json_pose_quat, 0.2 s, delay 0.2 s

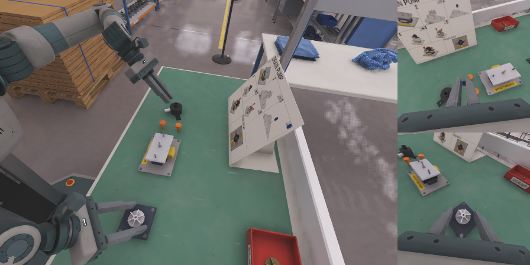R 558 -56 37, 51 47 -72, 68 -74 0, 66. L 543 354 142, 66 -13 -74, -18 -98 0, 13. Base. Camera 714 -188 590, -4 66 -75, 98 16 8
{"right": {"position": [0.558, -0.056, 0.037], "rotation": [0.134, -0.865, -0.337, -0.347], "gripper": 0.066}, "left": {"position": [0.543, 0.354, 0.142], "rotation": [0.034, 0.929, -0.086, 0.357], "gripper": 0.013}, "base": [0.000, 0.000, 0.000]}

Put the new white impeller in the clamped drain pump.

{"right": {"gripper": 0.040}, "left": {"position": [0.543, 0.355, 0.142], "gripper": 0.000}}
